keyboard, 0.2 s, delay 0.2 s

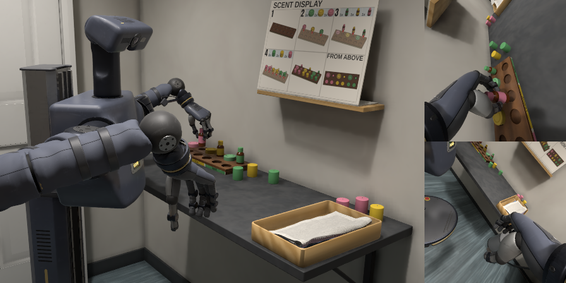R -49 369 876, 0 100 0, 48 0 88, 62, tips 15 9 125, 21 85 125, 4 85 126, -13 86 122, -27 88 109. L -38 430 1847, 15 97 19, -80 1 59, 23, tips 15 -29 124, 23 -67 125, 6 -68 125, -10 -43 56, -22 -42 51. Base. Camera 1342, 0 24 97, 100 -1 0

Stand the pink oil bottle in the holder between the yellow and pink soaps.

L> a7 f1 w20 x15 thumb 2 -2 0 middle -1 1 0
